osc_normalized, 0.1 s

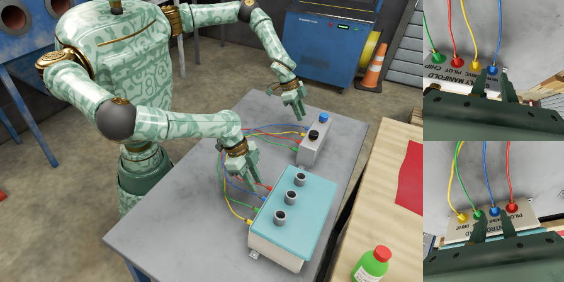R 620 -87 88, 51 0 -86, 0 100 0, 27. L 620 320 89, 50 0 -86, -1 100 0, 27. Base. Camera 813 -607 747, -42 62 -67, 84 54 -2

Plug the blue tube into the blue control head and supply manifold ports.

[-0.096, -0.001, 0.067, 0.000, 0.000, 0.000, 0.50, -0.092, 0.001, 0.068, 0.000, 0.000, 0.000, 0.50, 0.000, 0.000, 0.000]
